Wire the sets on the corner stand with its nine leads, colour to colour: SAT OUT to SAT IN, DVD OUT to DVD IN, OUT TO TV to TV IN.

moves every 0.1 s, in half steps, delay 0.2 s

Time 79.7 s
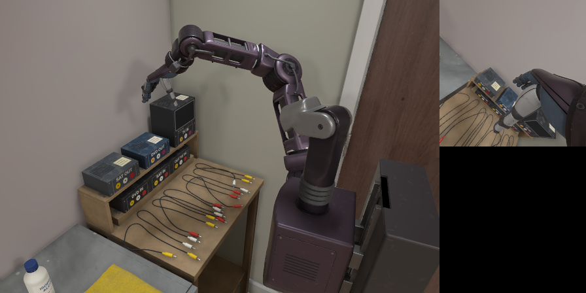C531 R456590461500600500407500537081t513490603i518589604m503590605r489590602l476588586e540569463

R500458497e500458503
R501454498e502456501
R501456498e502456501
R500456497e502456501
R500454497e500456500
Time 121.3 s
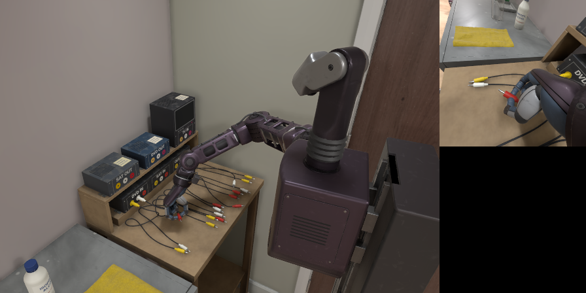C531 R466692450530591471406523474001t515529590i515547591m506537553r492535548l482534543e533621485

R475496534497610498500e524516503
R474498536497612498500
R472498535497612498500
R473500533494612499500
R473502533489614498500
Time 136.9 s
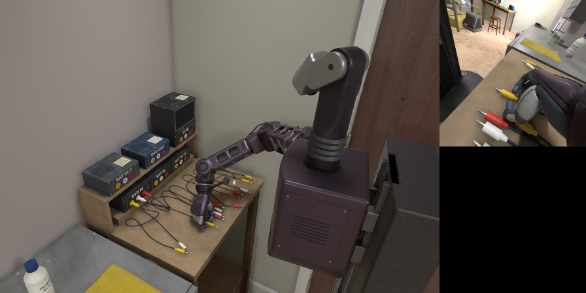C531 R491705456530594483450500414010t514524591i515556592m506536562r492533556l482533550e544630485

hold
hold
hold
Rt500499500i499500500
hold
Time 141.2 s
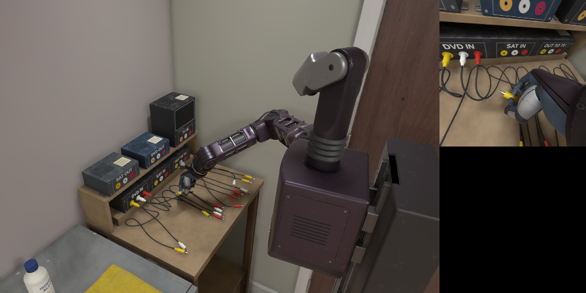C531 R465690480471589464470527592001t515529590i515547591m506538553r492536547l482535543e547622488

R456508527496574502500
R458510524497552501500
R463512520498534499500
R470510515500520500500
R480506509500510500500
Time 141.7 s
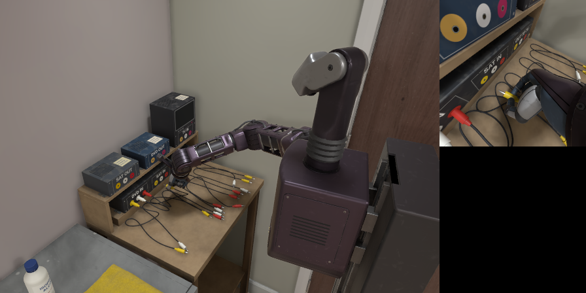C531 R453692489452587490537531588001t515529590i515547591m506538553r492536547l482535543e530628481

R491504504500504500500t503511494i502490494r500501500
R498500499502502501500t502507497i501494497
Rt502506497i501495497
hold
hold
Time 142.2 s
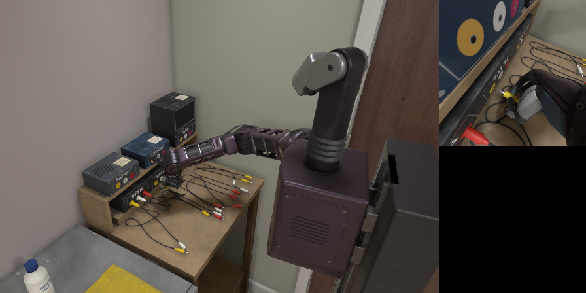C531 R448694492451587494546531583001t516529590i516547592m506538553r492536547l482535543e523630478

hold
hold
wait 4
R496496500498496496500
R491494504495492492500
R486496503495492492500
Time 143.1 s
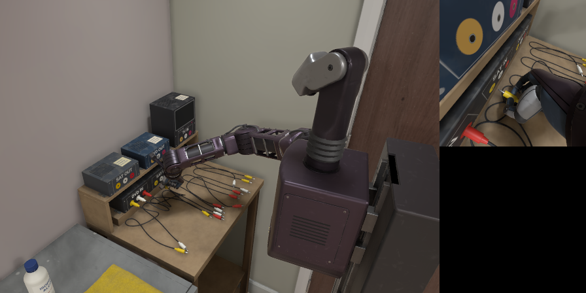C531 R448694491451587495546531583001t516529590i516548592m506538553r492536547l482535543e524630478

R488498504499496495500
R491498504
R493498503
hold
hold
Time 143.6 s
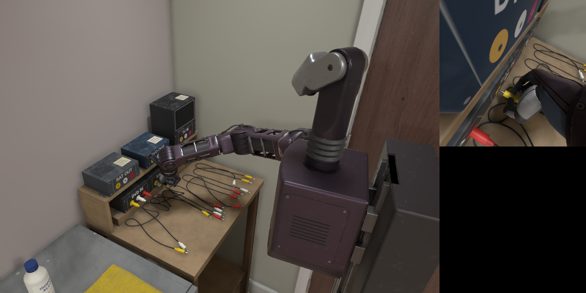C531 R446693493456589490544531585001t516529590i516548592m506538553r492536547l482535543e520630476

hold
hold
hold
R499498497501502505500t501509496i501491495
R499498497506504510500t501511495i502489494
R499498497508508514500
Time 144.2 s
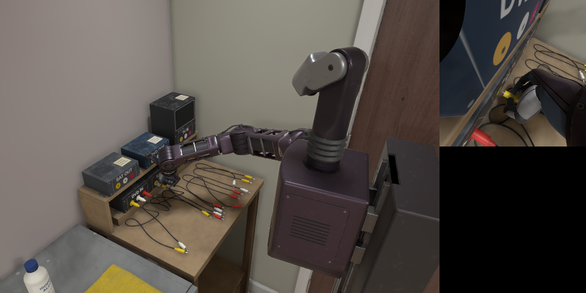C531 R445693493456589491544531584001t516529590i516548591m506538553r492536547l482535543e520630476

R499498497508510514500
R498498499507508511500t502511494
R496498500505506508500t502514492i503486491
R493498500502504504500t502513493i503487492
R490498501500504500500t502515492i503485491
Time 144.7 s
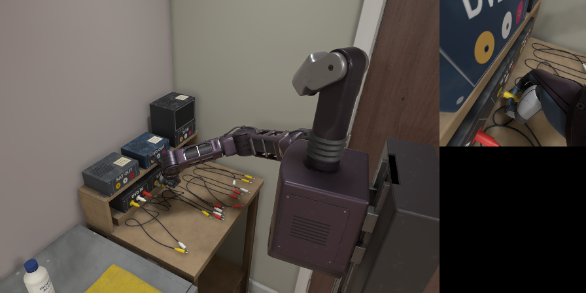C531 R445693493446584499546530583001t515529590i515547592m506538553r492536547l482535543e522631477

R489496503500504500500t503517490i504483488
R486496503500506500500t504519488i505481486
R487496502500508500500t504521486i505480484
R485496502500508500500t505523484i506478482
R484496504502506501500i506478481
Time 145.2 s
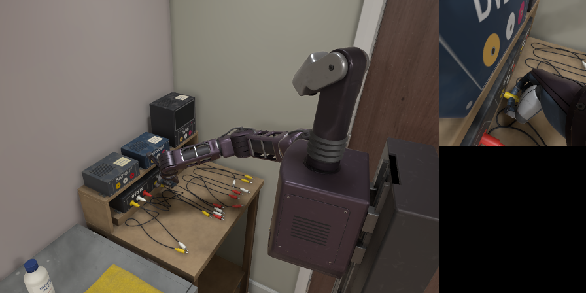C531 R443693494446584502550530581001t514530590i515548592m506538553r492536547l482535543e520632475

R483496506501504503500
hold
hold
R487496502
R485496502
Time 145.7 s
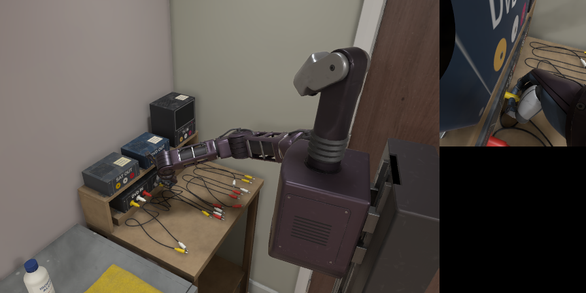C531 R442693495445584504553531579000t514530590i515548592m506538553r492536547l482535543e518632474

hold
Rt505522484
R496498500e500492504
R505498496
R508498495
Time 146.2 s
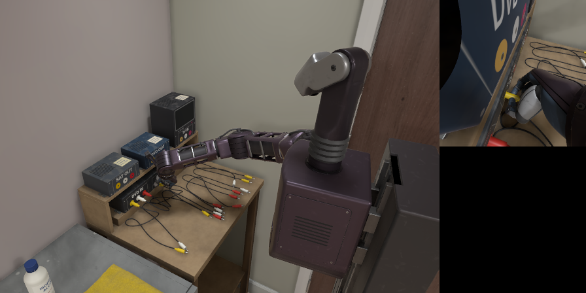C531 R442693495445584504553531579000t513530590i515548592m506538553r492536547l482535543e517632473

hold
Rt503519487i504481486
hold
Rt503521485i505479484
R502498497t501512493i502488493
Rt501500500i500499500
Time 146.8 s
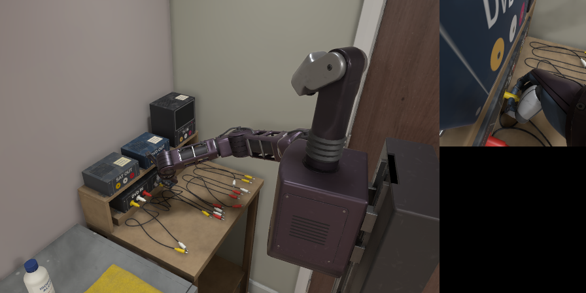C531 R442693494445583504553531579000t514530590i516548592m506538553r492536547l482535543e519631475

R501498498t500498500i499502500
Rt500496500i499504500
Rt500493499i499507499m500499502r500500501l500500501
Ri499507499m500500505r500498505l501498502
R504496498t500497500i500504499m500500505r500499503l500498504
R508492495500498500500t500500501i500501500m500500505r500498505l500499503
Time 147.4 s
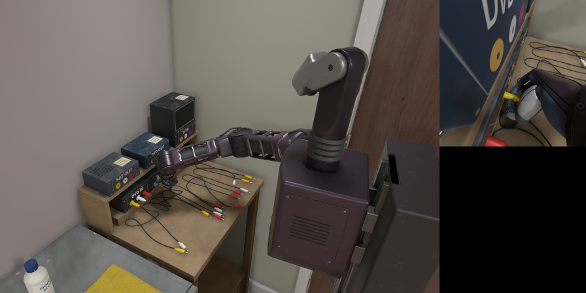C531 R442693494445583504553531579007t514526590i515552592m506538553r492536547l482535543e519631475

R515484495500492500500m500499504r500500503
R526476492500484500500t500501500m500499504l500500503
R539474489503470499500r500500502l500500502
R551474484504454498500
R556482480502436497500l500500501
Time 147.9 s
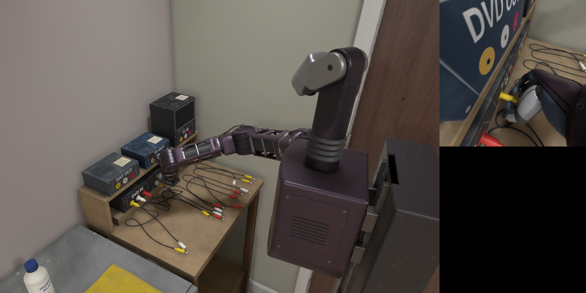C531 R445690494445584501548531582011t514523591i515556592m506537561r492535553l482533547e523630478

R558490476503418495500r500499501e591464538
R554498476505408496500e587462531
R548504478505402496500r500500501l501500501e571466521
R546508478503400495500e559470514
R540508480502400497500e541472510
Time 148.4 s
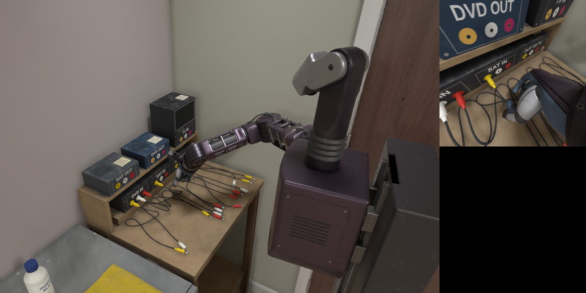C531 R459687488456586473493527596010t514524590i515556592m506537562r492534555l482533549e544622487

R537508480502404497500e524472507
R535506481504410498500
R535504481504412498500
R537504478504410498500
R540504475504404500500
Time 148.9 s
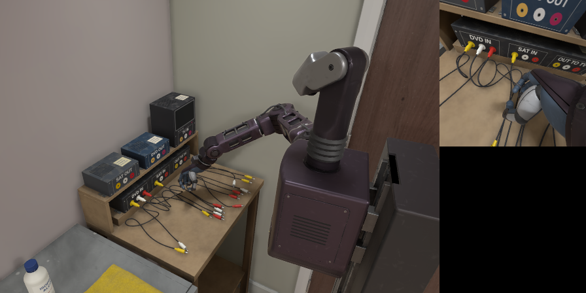C531 R471689482494588453423526558010t514524590i515556592m506537562r492534556l482533550e553616490

R542502472502400504500
R543502470502398508500
R543506470499398513500
R544510473496400519500e484514495
R543514474489408522500
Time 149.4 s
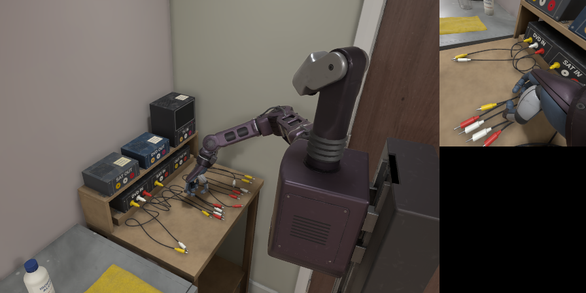C531 R483690477528590466404523482010t514524590i515556592m506537562r492534556l482533550e552618489

R538516479487418522500
R531518483487436518500e482516494
R522516487490454513500
R511512493495474509500
R505510496498490503500
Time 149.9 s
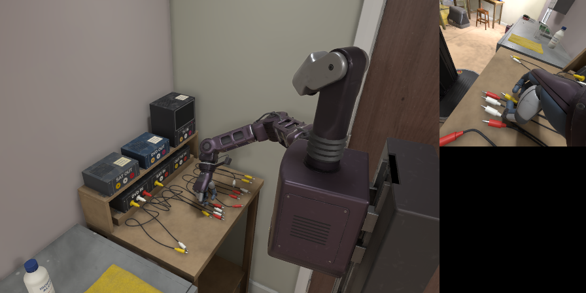C531 R493694472531593482442504419010t514524590i515556592m506537562r492534556l482533550e548623488

R501504498500498500500
hold
hold
hold
hold
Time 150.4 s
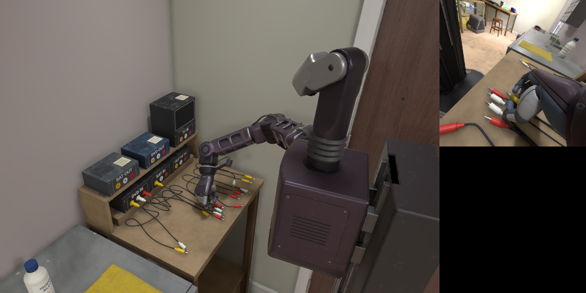C531 R495697471530594483452500413010t514524590i515556592m506537562r492534556l482533550e546624487

R515504490500502500500
R530512481500504500500
R544518473500506500500
R550520467500508500500
R549522469500508500500
R539522474500506500500
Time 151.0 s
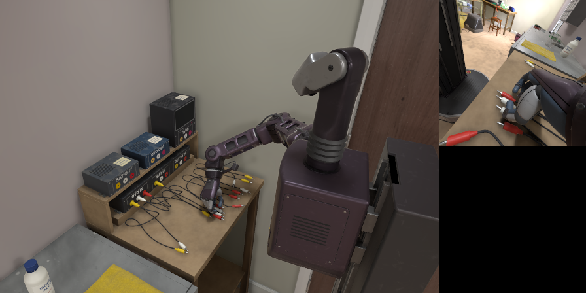C531 R501699467529594482449500414010t514524590i515556592m506537562r492534556l482533550e551624488

R520520486500504500500
R502516497
R483510509
R472504516
R466500522
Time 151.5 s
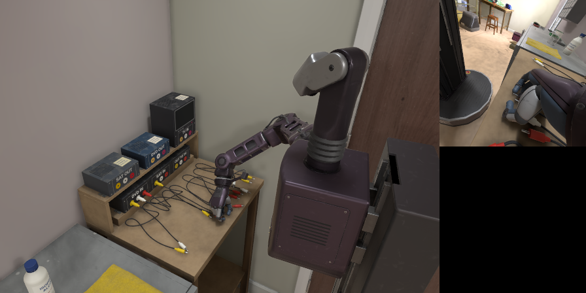C531 R507705463529594481445500416010t514524590i515556591m506537562r492534556l482533550e558624488

R466500522
R464502521
R468502518e466506494
R491506504
R515508490i499501502
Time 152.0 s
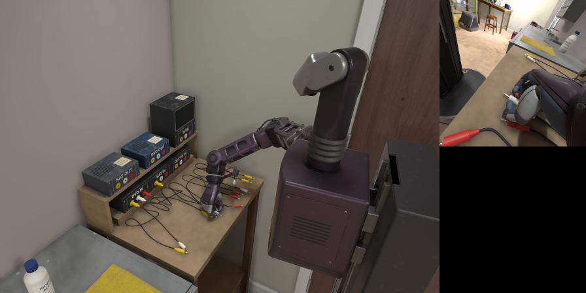C531 R499705469529594481445500416009t515524590i515555591m506537562r492534556l482533550e551627487

R522508487
hold
R502504497
Ri500500499r499500500
hold
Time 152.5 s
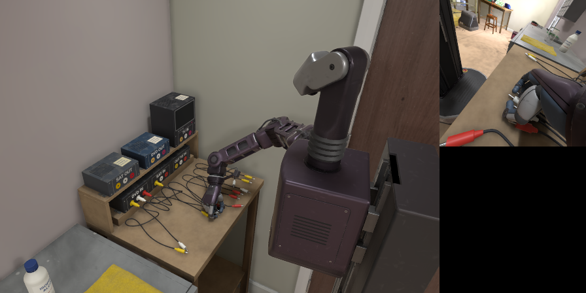C531 R501706468528594481445500416010t515524590i514556592m506537562r492534556l482533550e551627487

hold
hold
hold
Rm499500501
R498500499
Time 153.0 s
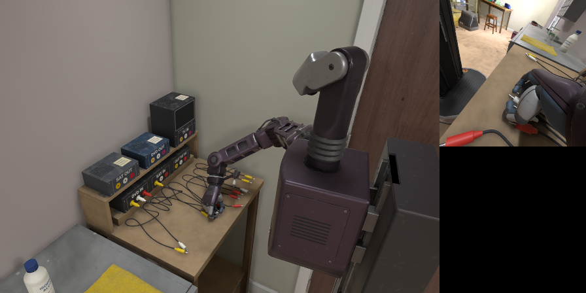C531 R501706468528594481445500416010t515523590i514556591m506537562r491534555l482533550e551627487

R491500504r501500501
R483500509
R479500511
R483500509
hold
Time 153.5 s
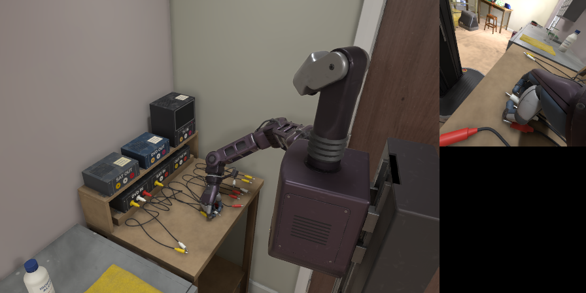C531 R498706469529594481445500416010t515523590i514556592m505536563r492534556l482533550e549628486

hold
hold
Rm501500500
Rr499500499
hold
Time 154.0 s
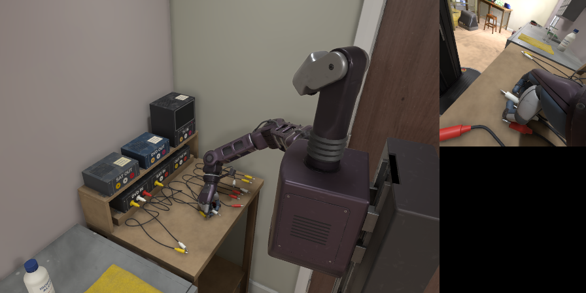C531 R497706470529594481445500416010t515523590i514556592m505536563r492534556l482533550e547628486

Rm500501500
hold
hold
hold
R498502499
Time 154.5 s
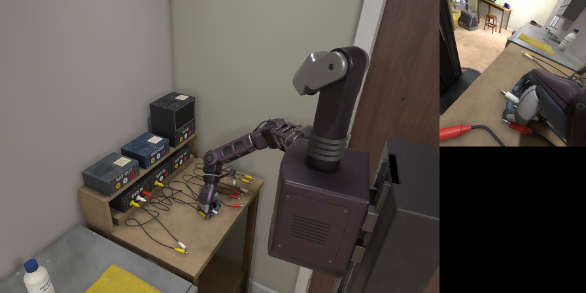C531 R497706470529594481445500416010t515523590i514556591m506537562r491534555l482533550e547628486

hold
hold
Rm499500501
hold
Rm500499501
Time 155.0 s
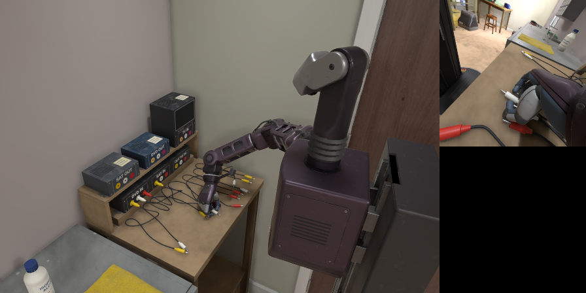C531 R497706470528594481445500416010t515523590i514556591m505537562r491534555l482533550e547628486

Rr501500500
hold
hold
Rr500500501
hold
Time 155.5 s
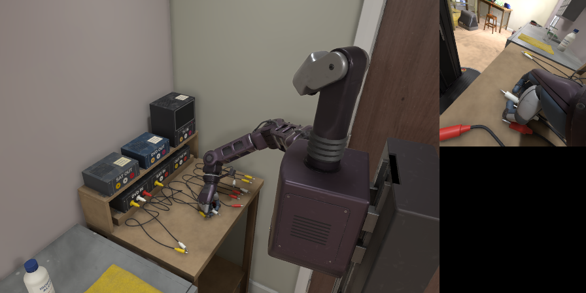C531 R497706470529594481445500416010t515523590i514556591m505536563r492534555l482533550e547628486

Rt500505500i501495500
Rm500501500
Ri501495500
Ri500495500
Ri500495500
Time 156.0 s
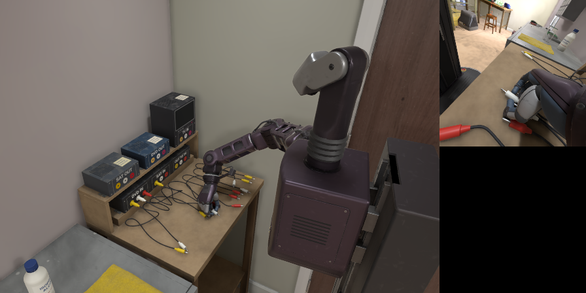C531 R497706470529594481445500416004t515527590i515552592m505536563r492534555l482533550e547628486

Rt500500498i500497498m500500499r500500499
Rt501506496i502493495m500500497r500500498l500500498
Rt501512494i502490493r500500497
Rt501507497i501494497m500500497
R501498498t501508497i501493497m500500497r500500498l501500498
